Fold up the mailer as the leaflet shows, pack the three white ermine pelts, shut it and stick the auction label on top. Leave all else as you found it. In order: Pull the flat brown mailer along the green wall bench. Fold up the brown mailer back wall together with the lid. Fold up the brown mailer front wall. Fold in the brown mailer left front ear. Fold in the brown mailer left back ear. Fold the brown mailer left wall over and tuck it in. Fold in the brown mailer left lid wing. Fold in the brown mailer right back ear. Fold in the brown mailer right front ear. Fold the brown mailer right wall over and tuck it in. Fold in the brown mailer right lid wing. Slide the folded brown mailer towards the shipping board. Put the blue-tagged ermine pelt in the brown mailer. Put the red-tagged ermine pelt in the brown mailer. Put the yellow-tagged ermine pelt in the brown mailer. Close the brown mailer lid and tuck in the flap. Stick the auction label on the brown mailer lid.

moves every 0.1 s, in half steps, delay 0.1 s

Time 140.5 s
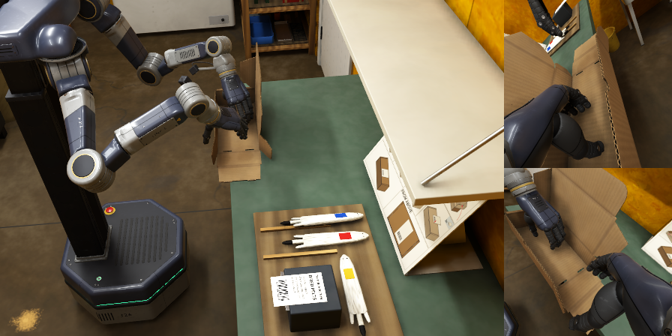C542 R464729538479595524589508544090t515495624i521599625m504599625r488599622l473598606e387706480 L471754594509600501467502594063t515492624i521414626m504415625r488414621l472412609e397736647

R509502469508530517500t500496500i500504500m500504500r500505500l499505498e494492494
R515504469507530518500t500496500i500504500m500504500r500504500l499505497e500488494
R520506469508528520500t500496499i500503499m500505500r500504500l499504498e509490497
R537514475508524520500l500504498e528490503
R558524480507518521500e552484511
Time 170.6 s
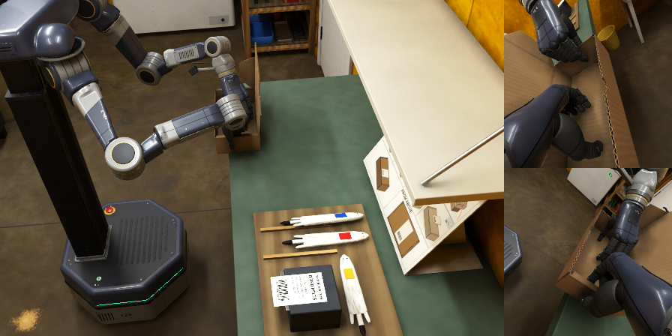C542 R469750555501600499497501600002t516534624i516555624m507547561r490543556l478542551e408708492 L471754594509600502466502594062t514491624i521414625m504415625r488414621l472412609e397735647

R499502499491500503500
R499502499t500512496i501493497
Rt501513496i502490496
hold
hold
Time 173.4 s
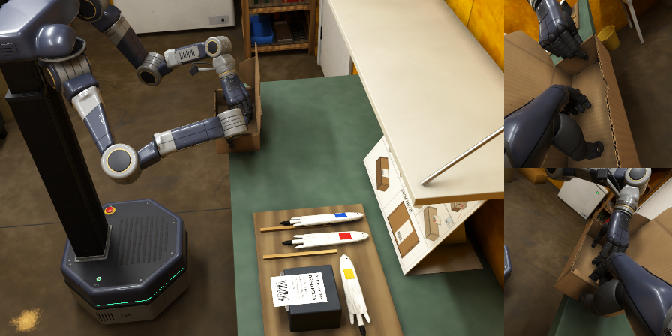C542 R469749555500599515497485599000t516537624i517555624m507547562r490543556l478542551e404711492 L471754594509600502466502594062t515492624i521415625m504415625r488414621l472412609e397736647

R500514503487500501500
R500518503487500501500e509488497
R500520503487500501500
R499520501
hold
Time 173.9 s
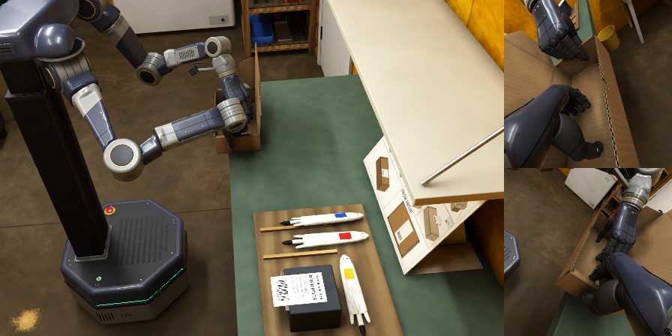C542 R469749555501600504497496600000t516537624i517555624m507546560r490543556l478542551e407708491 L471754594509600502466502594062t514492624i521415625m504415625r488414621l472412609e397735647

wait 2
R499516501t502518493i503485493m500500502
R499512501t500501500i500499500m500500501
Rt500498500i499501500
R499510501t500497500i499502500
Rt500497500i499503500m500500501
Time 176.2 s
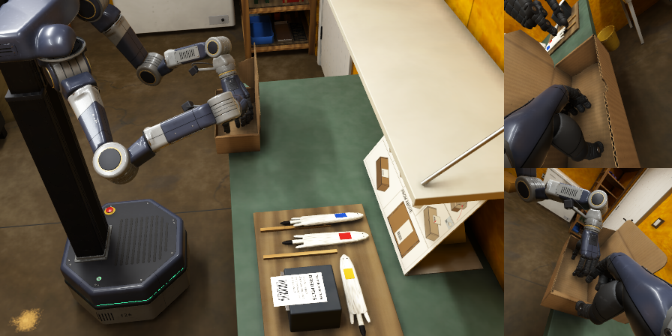C542 R469726550498595532517469594023t515521624i515573625m506543574r490541565l479539559e400709487 L471754594509600502466502594062t514493624i521416625m504415625r488414621l472412609e397736647

R510476485528522506500t500496500i500503500
R510476485528522506500i500502500e473522501
R510476485530520508500t500496500i500503500
R510476485530520508500
R510476485530520508500t500496500i500504500
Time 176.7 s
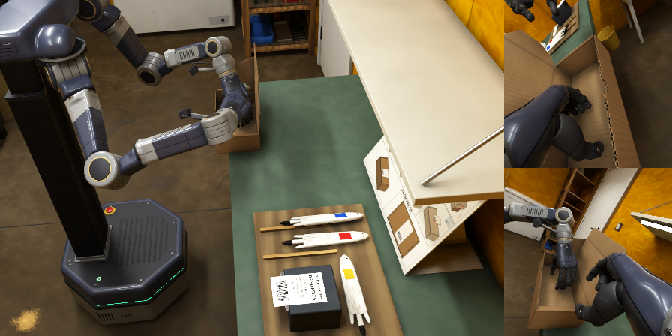C542 R472717546501580560539444574031t515515624i515578625m506543574r490541566l479539560e393716489 L471754594509600502466502594062t514493624i521416625m504415625r488414621l472412609e398736647

R510476485528520506500
R510476485528522506500t500497500i500504500
R512476486530522508500i500502500
R514474489530520508500t501497500i500503500e480522514
R525472498528520506500e490518513
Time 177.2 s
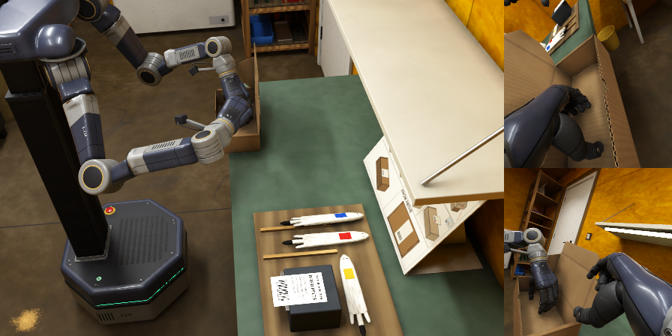C542 R475710543509563577554432549036t514512624i515582625m506543574r490541566l479539560e387723493 L471754594509600502466502594062t514492624i521416625m504415625r488414621l472412609e397736647

R539472509527520505500e504514516
R557474536518512505500
R566478559
R545492584
R520504592e519508520
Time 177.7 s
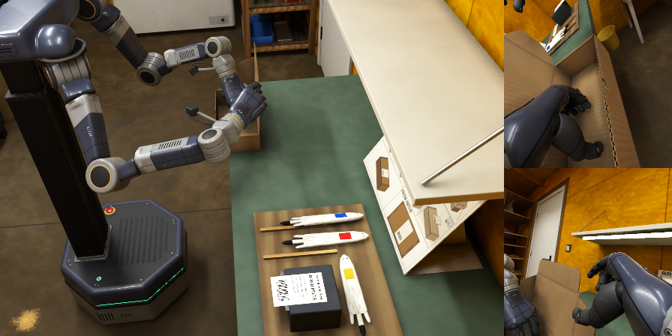C542 R489703551516550585561427532039t515510624i515584625m506543574r490541566l479539560e395723497 L471754594509600502466502594062t514493624i521416625m504415625r488414621l472412609e397736647

R503504564e504508513
Re499504504
hold
hold
R500506503500502483500
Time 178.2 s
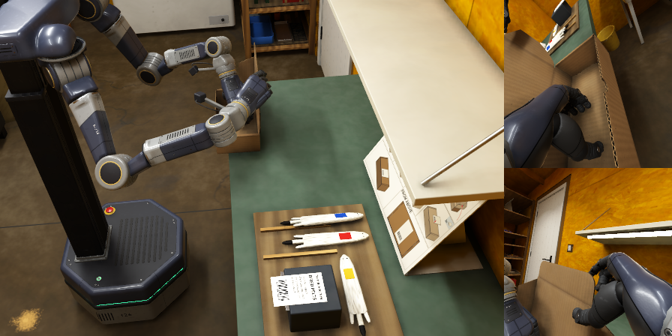C542 R490704562516550585561427531039t515510624i515584625m506543574r490541566l479539560e396724499 L471754594509600502466502594062t514492624i521415625m504415625r488414621l472412609e397736647

R497510503501502469500
R497512503501500463500
R497512503501498463500
R499512501501500463500
R499510501501500463500e498514521
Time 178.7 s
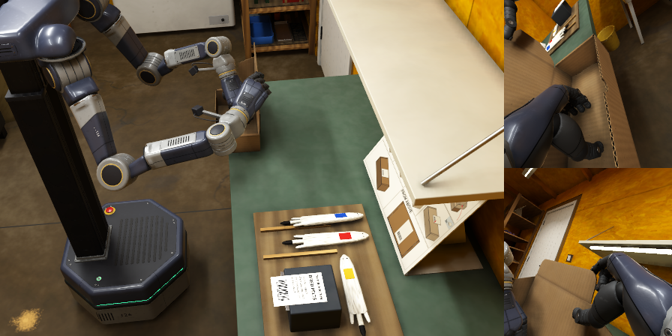C542 R490706562530543585537412531039t515510624i515584625m506543574r490541566l479539560e394731507 L471754594509600502466502594062t514492624i521415625m504415625r488414621l472412609e398736647

R496510501502500465500e500510517
R493510504502500465500
R491508503501500463500
R490508504501500463500t496500501
R490508504499500462500t493500501i501496501
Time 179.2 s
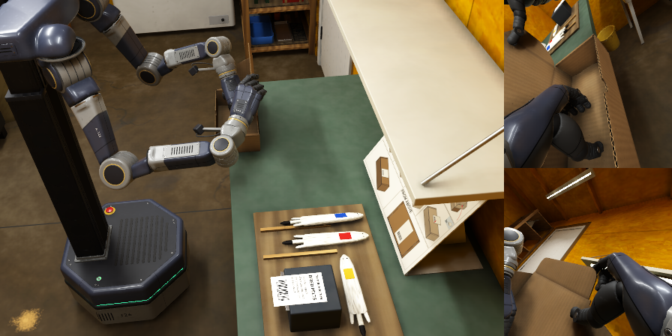C542 R488707561543528586505404529041t521509624i514587625m506543574r490541566l479539560e394734512 L471754594509600502466502594062t514492624i521415625m504415625r488414621l472412609e397735647

R491508503499500462500t491500501
R491512506501500460500t491501500i502496501
R491516506501500460500t492508499i502490500m500500499r500500499l500500499
R494516506501498460500t494520497i503478498m500500497r500500497l500500498e515496504
R494516506501498460500t496531493i504466494l501500497e518492502
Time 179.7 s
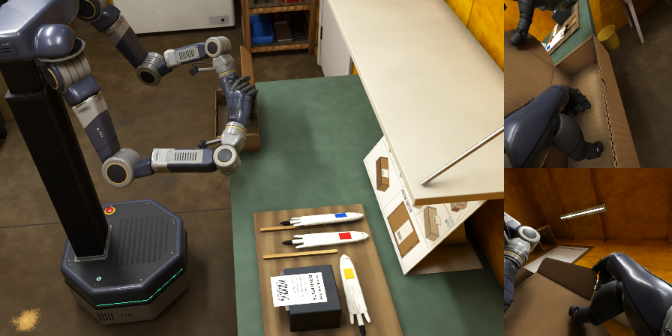C542 R485709561550512586473408529037t522513625i514586625m506543574r490541565l479539559e396735515 L471754594509600502466502594062t514492624i521415625m504415625r488414621l472412609e397736647

R493524504501500460500t496522495i503473496m500500497r500500497e518494505
R493536504501500463500t498511498m500500497r500500497l501501497
R496542504499500470500t497498502i501494500m500500497
R500548506497500483500t498493503i501497500m500500497r500500497l500500498
R501554507497498503500t497489503i501495500m500500497r500500497l500500498
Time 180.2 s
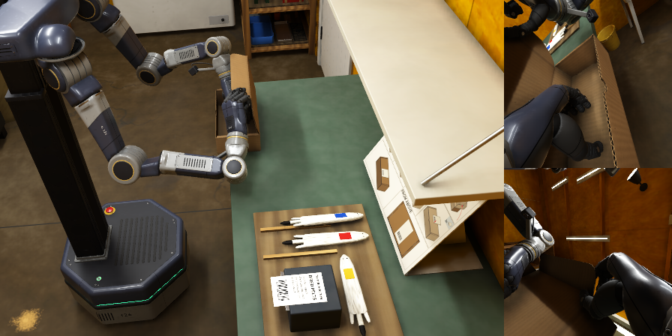C542 R483713561552493585445421527003t518540620i514572624m506543569r491541561l480540555e400733517 L471754594509600502466502594061t513491623i520414625m504415625r488414621l472412609e397736647

R500556508495496518500t498488503i502494500m500500497
R497552508495496530500t498489503i503490500m500501498r499501499l500501499
R498544510495496535500t498491502i503486499m500501501r499501501l500501500
R500536511494498537500i503483500m500500503r499501502l500500502
R503530511494498534500i503480500m500500504r500500503e476508495
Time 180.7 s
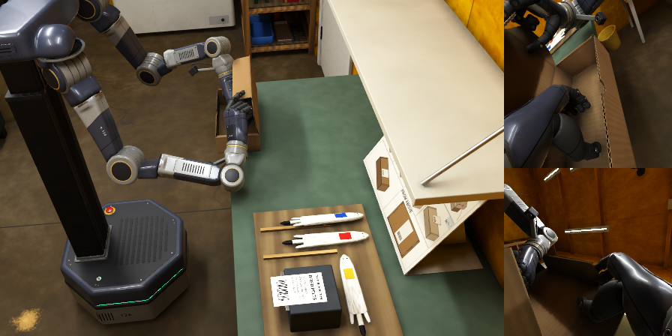C542 R483722560551505586464411526026t516526624i512591625m506544566r490541559l479540553e395736518 L471754594511599501466502594062t511492623i521415625m504415625r488414621l472412609e397736647

R504522510495498521500t500484501i504493501m500500506r500500504l500500504
R506514506496500510500t500484501i504493500m500500506r500500504l500500503
R503508503i503494500l500500503
Rr500500502
Ri502491500r500500502
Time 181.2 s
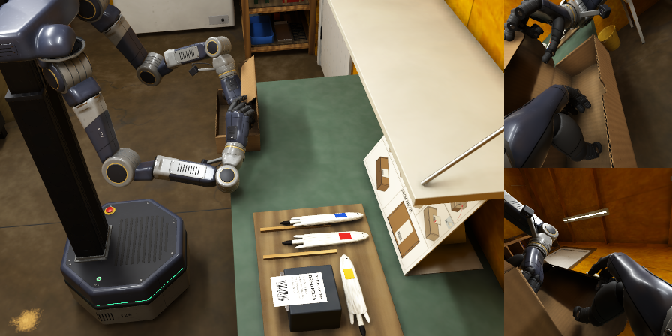C542 R483725561549513586475407528042t515509625i515589625m506544574r490541565l478540559e393737517 L471754594510600501466502594062t511492623i521415625m504415625r488414621l472412609e397736647

Ri502490500l501500501
Ri501489500r500499501
Ri501489500l500499501
Ri501488500
Ri501488501
Ri500487501
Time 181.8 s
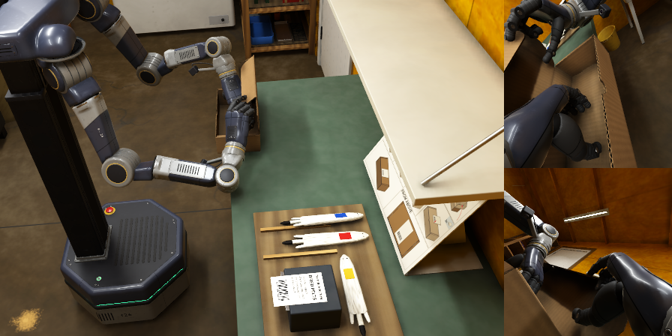C542 R483724561549513586475407528041t515509625i516587625m506544574r490540566l478539560e393737517 L471754594510600501466502594062t511492623i521415625m504415625r488414621l472412609e397736647

Ri500488500l501500500
hold
Ri501489499
Ri500489499
hold
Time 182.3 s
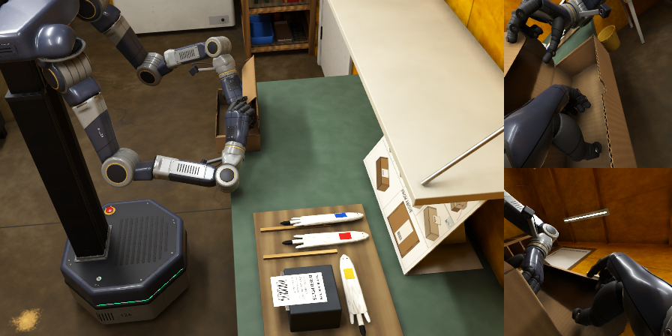C542 R483724562549513586475407528039t515509625i516583626m506544574r490540566l479539560e393737517 L471754594510600501466502594062t511492623i521415625m504415625r488414621l472412609e397736647

Ri500492500
R501502501499500499500
R496490501499500487500i501493500
R492476500499500479500
R493462501500500483500i501495500
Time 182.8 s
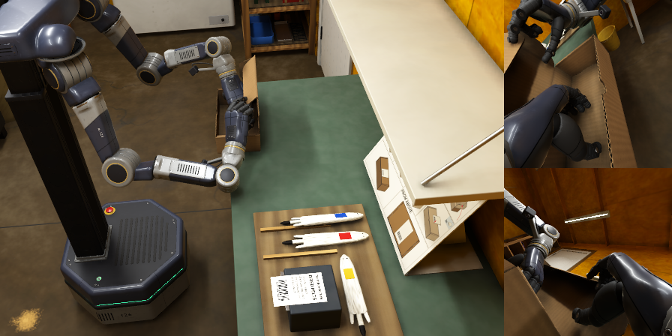C542 R482723562550509586469409528038t515509625i515580626m506544574r490540566l479539560e394737517 L471754594510600501466502594062t511492623i521415625m504415625r488414621l472412609e397736647

R499454501500500497500i500497500
R506452500498500516500i500499500
R509456494500500528500i500501500
R503470466500500525500i500503500e492492477
R497484433500500520500i500505500e493488467
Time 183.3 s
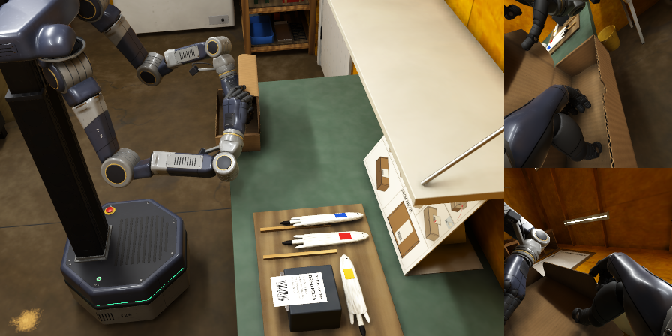C542 R483711558549515586478407529037t515509625i516579626m506544574r490540566l479539560e392736515 L471754594510600501466502594062t512492623i521415625m504415625r488414621l472412609e397736647

R492492411500500514500i500505500e495484466
R490498404500500511500e496484467
R491502422504504516500e486494477
R492506449508508526500i499500500e473506492
R493508476509512530500t500505500i500495500m500500499r500500499l500500499e465516506
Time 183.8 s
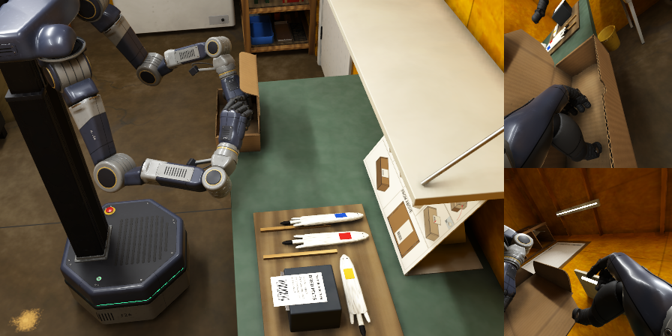C542 R480710538548520585493404527040t515509625i516584626m506544574r490540566l479539560e389734508 L471754594510600501466502594062t511492623i521415625m504415625r488414621l472412609e397736647

R494508491509514533500t500502500i500499500m500500501r500500501l500501500
R496510499509514533500t500508499i500493499m500500499r500500499l500500499
R497512500511514531500t500500499i500501500m500500501r500500501l500500501
R497512503512514533500t500499500
R497510503512516533500t500498500i500502500
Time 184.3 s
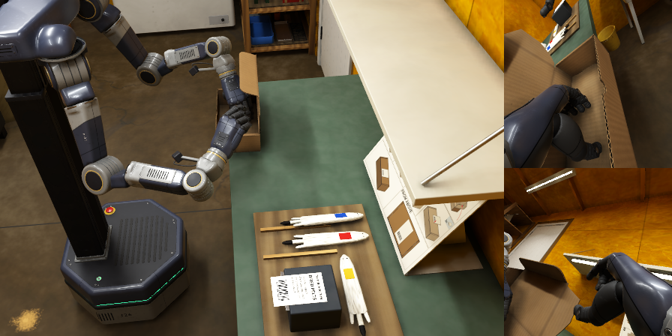C542 R479714535552528581529405515034t515513624i515581626m506544574r490540566l479539560e378740514 L471754594510600501466502594062t512492623i521415625m504415625r488414621l472412609e397736647

R496510504511514531500
R497510506509514533500t500501500
R497510506509514533500
R497510506511514531500t500501500i500499500e473508521
R499510504512514533500
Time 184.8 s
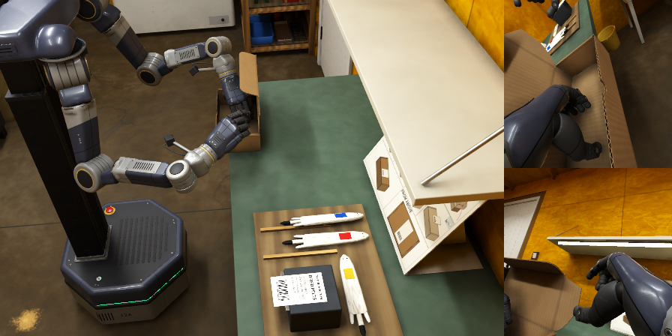C542 R479717535553536577555416501034t515513624i515581625m506544575r490540567l478539560e370743521 L471754594510600501466502594062t512492623i521415625m504415625r488414621l472412609e397736647

R499510504511514534500
R497510506509514533500t500505500i500495500m500500499r500500499l500500499
R499508504511516531500t500502500i500498500
R499510504512516533500t500506500i500494500
R499510504511514534500t499500500i500499500l501500500
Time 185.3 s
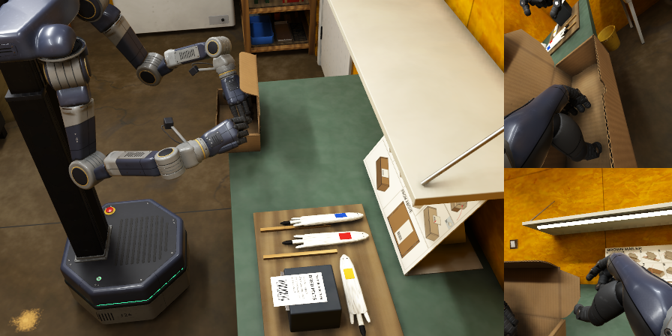C542 R478720536551544574578441481028t515517624i515577625m506544574r490540566l478539559e366745527 L471754594510600501466502594062t511492623i521415625m504415625r488414621l472412609e397736647

R499510504509512533500t500499500i500501500
R497510503509514530500t500498500m500500501
R497506503507510518500
hold
R501500501
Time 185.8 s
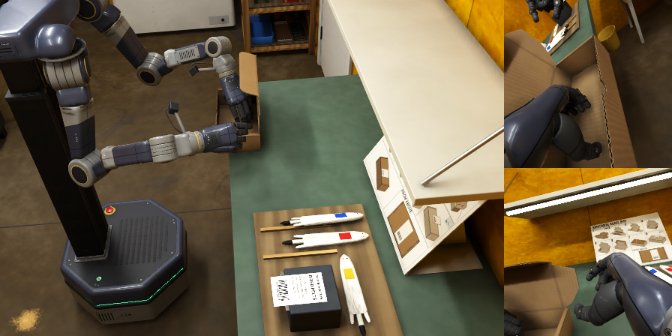C542 R477722536548550572586460470029t515516624i515577625m506544575r490540566l479539559e366745528 L471754594510600501466502594062t511492623i521415625m504415625r488414621l472412609e397736647

hold
R501500501500500503500t500501500i500499500
R500504503505506514500
R499508504509510527500
R498510507511512531500t500505500i500495500m500500499
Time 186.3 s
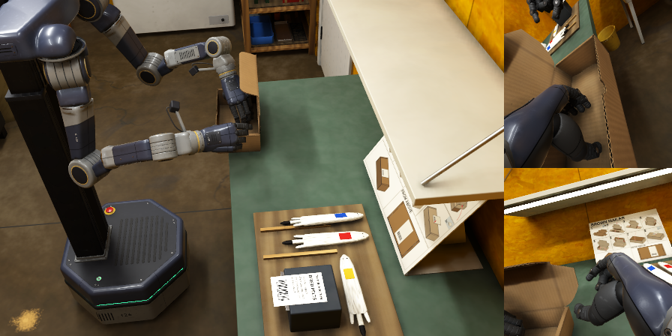C542 R477723536546551572588467467028t515517624i515577625m506544575r490540566l479539559e366745527 L471754594510600501466502594062t511492623i521415625m504415625r488414621l472412609e397736647

R500510506509514533500t499500500i499500500
R504510504511516534500t500506499i500495499
R515510507511514531500t500499500i500501500e523486455
R548508518507508521500m500500501e542476440
R572504528503504511500e560472442
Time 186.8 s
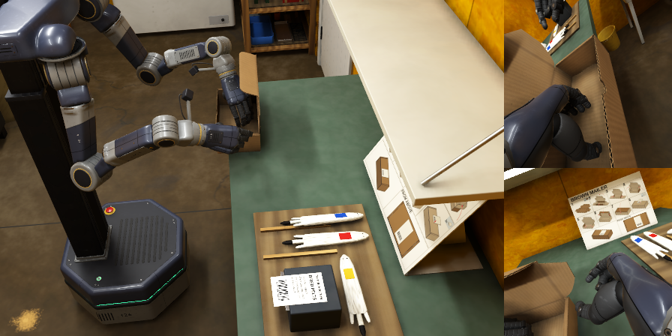C542 R480726538539557572589497454023t515520624i515574625m506544574r490540566l479539559e373741516 L471754594510600501466502594062t511492623i521415625m504415625r488414621l472412609e397736647

R552500539e544484474
R515498547e514502506
R484498538500504497500e488514525
R467498521500508497500e471520536
R462502512500512500500
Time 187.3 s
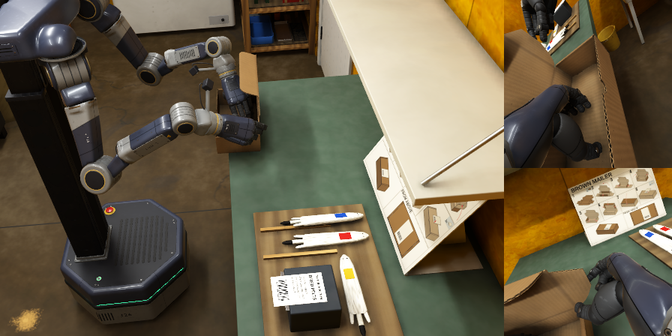C542 R486726547540557571587500451026t515519624i515575625m506544575r490540566l479539559e376741517 L471754594510600501466502594062t512492623i521415625m504415625r488414621l472412609e397736647

R462502515499514501500
R466500519500514500500i500498500
R467500526500514500500
R471500531500510500500i500495500
R475500535500506500500i501493499
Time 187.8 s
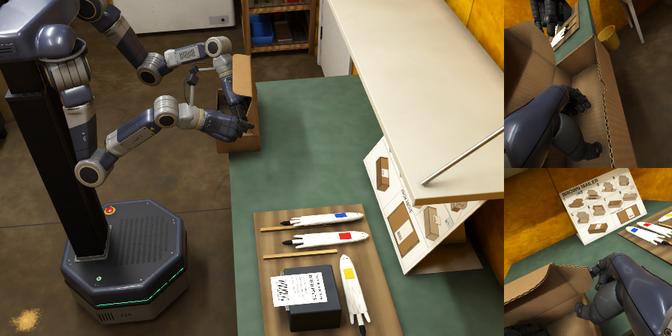C542 R477726551550557565580500440028t515519624i514579626m506544575r490540566l479539559e367746533 L471754594510600501466502594062t512492623i521415625m504415625r488414621l472412609e397736647

R481500538
R487500541i501492499
R494500542
R499500542i501493500
R506500541
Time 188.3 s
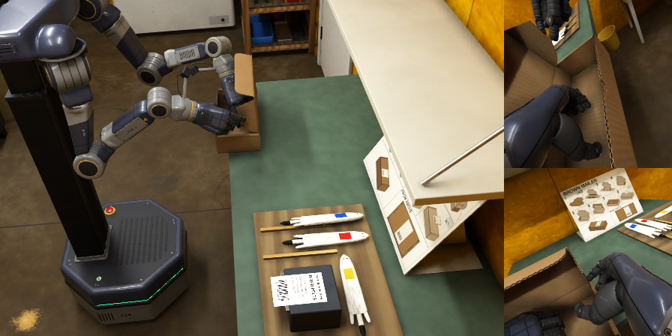C542 R473726560551557564578500438026t515518624i515576625m506544575r490540566l479539559e365746539 L471754594510600501466502594062t512492623i521415625m504415625r488414621l472412609e397736647

R513500540
R522500537
R528502532i501498500
R531502523
R532500516i500501500e546486458
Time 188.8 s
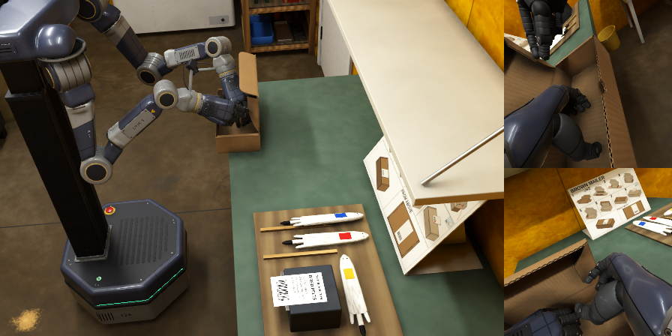C542 R478726569551557564579500438024t515518624i516571625m506544575r490540566l479539559e374745529 L471754594510600501466502594062t512492623i521415625m504415625r488414621l472412609e397736647

R521500510i500502500
R507500504i500503500
Ri500504500
Ri499504500
Ri499505500
Ri499505501
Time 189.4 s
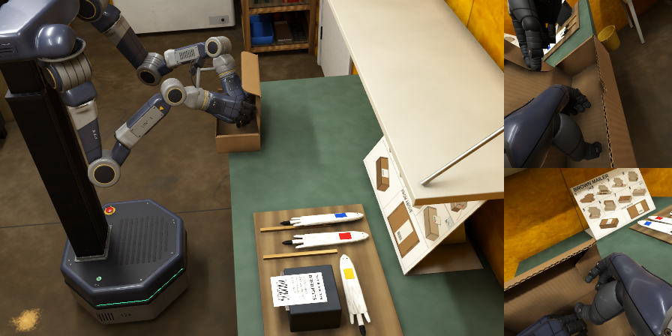C542 R481726571551557565579500438025t515518624i515573625m506544575r490540566l479539559e377744525 L471754594510600501466502594062t512492623i521415625m504415625r488414621l472412609e397736647

hold
R501500499i500504501
hold
hold
hold
Ri499503500e504494487
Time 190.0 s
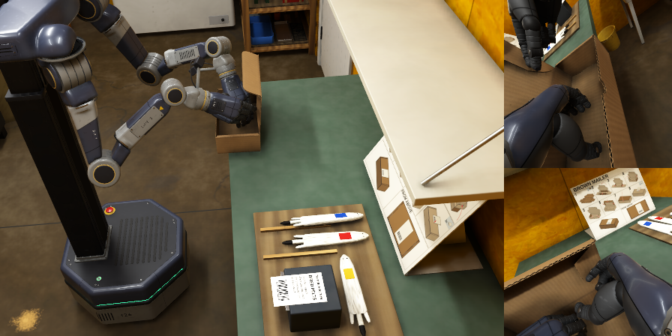C542 R481726571551557565579500438026t515519624i515575626m506544575r490540566l479539559e377744525 L471754594510600501466502594062t512492623i521415625m504415625r488414621l472412609e397736647

Re512488466
Re518480449
Ri500502500e521474441
Re524468438
R501500501e528462437
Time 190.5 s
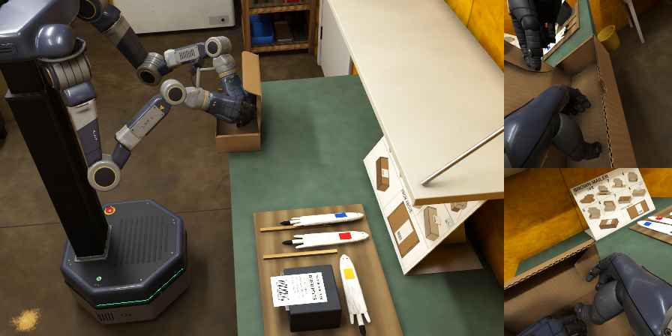C542 R481726571551557564579500438026t515518624i515576625m506544575r490540566l479539559e382738512 L471754594510600501466502594062t512492623i521415625m504415625r488414621l472412609e397736647

Re531456437
Re531452440
Ri500501500e533446443
Re526456458
hold
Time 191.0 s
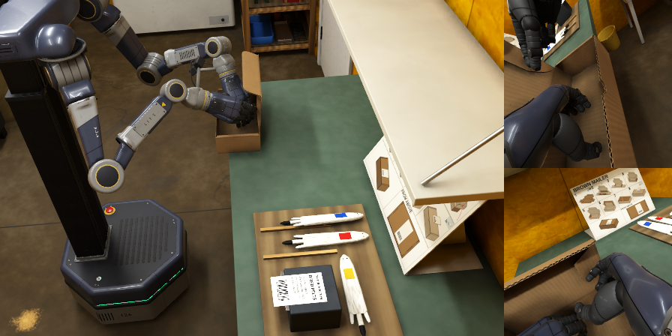C542 R481726571551557564579500438026t515518624i515576625m506544575r490540566l479539559e389726497 L471754594510600501466502594062t512492623i521415625m504415625r488414621l472412609e397736647

hold
Ri500501500
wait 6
Ri501500500
hold
hold
R489500494
R468500484e466500485
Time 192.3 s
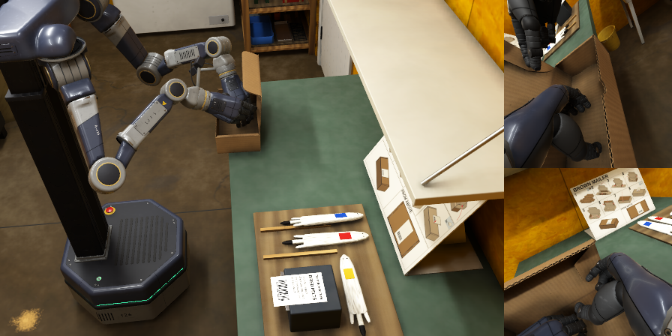C542 R480726570551557565579500439026t515518624i516575625m506544575r490540566l479539559e388725496 L471754594510600501466502594062t512492623i521415625m504415625r488414621l472412609e397736647

R461500471i499501501e452496479
R467500463e447492476
R478502457e451484472
R489502452e457476470
R498500438i500499499e455466465
